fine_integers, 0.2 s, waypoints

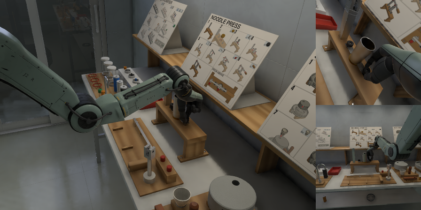R 751 177 144, 1 0 -100, 85 53 1, 9, tips 14 36 149, 25 75 151, 8 53 84, -14 50 75. Camera 280 -692 746, 32 81 -49, 94 -35 2
75129,17740,14354,15252,27429,90,883,1363,3608,14900,2540,7460,15056,848,5341,8361,-1409,4985,7456

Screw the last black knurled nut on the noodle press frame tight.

75056,17709,14392,15263,27428,65,0,2325,4830,14612,2240,6460,14756,846,5336,8366,-1411,4982,7378
